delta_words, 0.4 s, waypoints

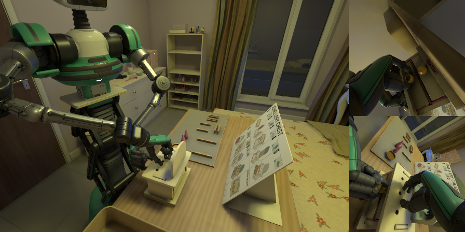R -46 449 498, 32 94 -13, 58 -8 81, 23, tips 14 28 124, 24 66 125, 6 66 125, -10 41 66, -21 39 59. L -95 493 525, 92 4 -39, 39 0 92, 2, tips 4 -35 125, 28 -61 126, 7 -44 69, -10 -41 63, -21 -40 56. Base. Camera 575, 0 46 89, 100 1 0

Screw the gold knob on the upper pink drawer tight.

R left 2 down 9 near 1 tipaway 1 open 8t505492502i500500500m500500500r500500500l500500500 L right 2 down 1 near 1 tipaway 0 open 7t499507499i499495499m500500499r500500500l500500500
